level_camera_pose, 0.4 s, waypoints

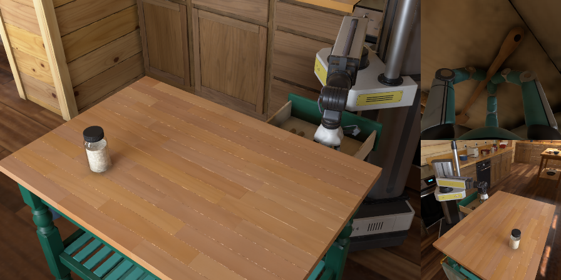R 362 1012 1211, 0 100 0, -42 0 -91, 6, tips 0 -17 131, 6 5 131, -5 6 131. Camera 1791, -1 60 80, 100 2 0
R590753553500600500458500409006t500500500i500500500m500500500

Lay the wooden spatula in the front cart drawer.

R590753553500600500458500409032t500493502i514506502m484506502
